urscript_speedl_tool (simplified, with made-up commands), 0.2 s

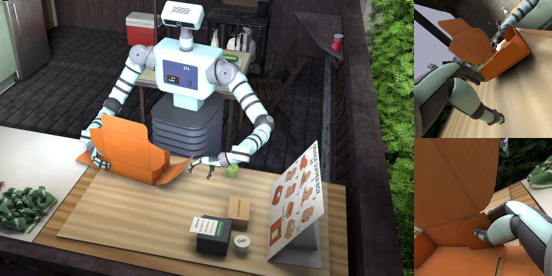R -381 1206 1554, 89 22 -39, -39 -5 -92, 1, tips 15 37 102, 17 50 105, 4 50 104. L 13 1175 1461, -42 91 0, 91 42 -2, 70, tips 13 2 104, 18 -80 106, 3 -81 105. Base. Camera 1263, 2 56 83, 100 -4 0

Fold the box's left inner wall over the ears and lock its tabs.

right: speedl(in_tool([0.000, 0.002, 0.001, 0.00, 0.00, 0.00]), a=5)
right: rq_move(255)
right: set_thumb([0.000, 0.000, 0.000])
right: set_index([0.000, 0.000, 0.000])
right: set_middle([0.000, 0.000, 0.000])
left: speedl(in_tool([0.037, -0.081, 0.052, -0.01, 0.03, 0.06]), a=5)
left: rq_move(33)
left: set_thumb([0.000, 0.000, 0.000])
left: set_index([0.000, 0.000, 0.000])
left: set_middle([0.000, 0.000, 0.000])
set_base([0.000, 0.000, 0.00])
